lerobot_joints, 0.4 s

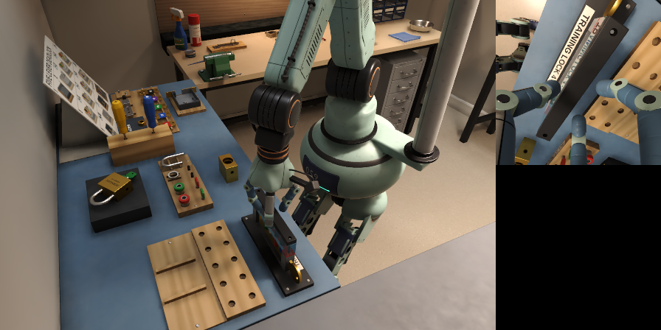R joints -19 13 116 -4 43 37, 383 137 123, 0 0 -100, 97 -25 0, 45, tips 0 -30 147, 26 15 147, -26 16 146. Torso joints 269. Base. Camera 757 540 684, -48 -62 -62, -79 62 -1
{"j1.pos": -19.3, "j2.pos": 12.9, "j3.pos": 116.1, "j4.pos": -4.0, "j5.pos": 43.1, "j6.pos": 36.6, "grip.pos": 32, "thumb_x.pos": 0.0, "thumb_y.pos": -30.3, "thumb_z.pos": 146.6, "index_x.pos": 26.1, "index_y.pos": 15.4, "index_z.pos": 147.1, "middle_x.pos": -26.1, "middle_y.pos": 15.8, "middle_z.pos": 146.5, "t1.pos": 268.8, "forward.pos": 0.0, "left.pos": 0.0, "turn_left.pos": 0.0}

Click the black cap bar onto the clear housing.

{"j1.pos": -19.3, "j2.pos": 13.7, "j3.pos": 116.7, "j4.pos": -4.2, "j5.pos": 41.6, "j6.pos": 36.8, "grip.pos": 32, "thumb_x.pos": 0.0, "thumb_y.pos": -30.3, "thumb_z.pos": 146.7, "index_x.pos": 27.0, "index_y.pos": 16.1, "index_z.pos": 147.9, "middle_x.pos": -26.3, "middle_y.pos": 15.8, "middle_z.pos": 146.9, "t1.pos": 268.8, "forward.pos": 0.1, "left.pos": 0.0, "turn_left.pos": 0.0}
